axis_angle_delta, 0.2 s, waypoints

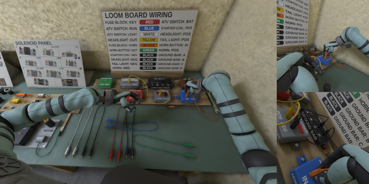R 586 -143 64, 3 -4 -100, 83 56 0, 0, tips 10 33 104, 14 50 105, 5 38 53. L 381 94 147, -28 -84 -47, -94 34 -6, 12, tips 14 -22 91, 15 -56 91, 5 -37 62. Base. Head 14 43. Camera 120 21 545, 64 18 -74, 24 -97 -2

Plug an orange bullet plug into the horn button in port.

right position: 0.0 -0.1 0.1; rotation: -0.97 0.18 -0.18 0.1; thumb: 0.4 -0.2 -0.1; index: 0.0 -0.1 -0.1; middle: 0.0 -0.2 0.6
left position: 0.0 0.0 0.0; gripper: 1.2; thumb: 0.0 0.0 0.0; index: 0.0 0.0 0.0; middle: 0.0 0.0 0.0
base: 0.0 0.0 0.0
